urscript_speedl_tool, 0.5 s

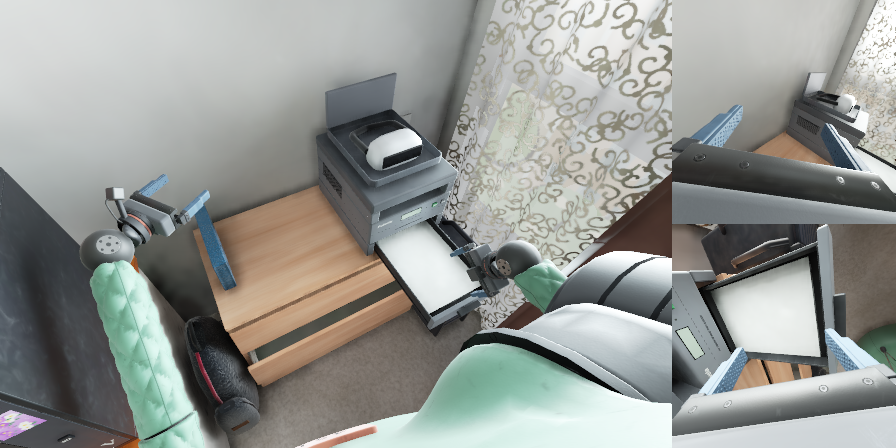R 357 816 490, -19 90 38, 42 43 -80, 109. L -355 557 563, 41 7 91, 91 2 -42, 110. Camera 961, 0 77 63, 100 0 0

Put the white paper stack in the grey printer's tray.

speedl(in_tool([-0.001, -0.026, -0.056, 0.18, 0.00, 0.00]), a=5) # right
rq_move(0) # right
speedl(in_tool([0.000, -0.001, 0.000, 0.00, 0.00, 0.00]), a=5) # left
rq_move(0) # left
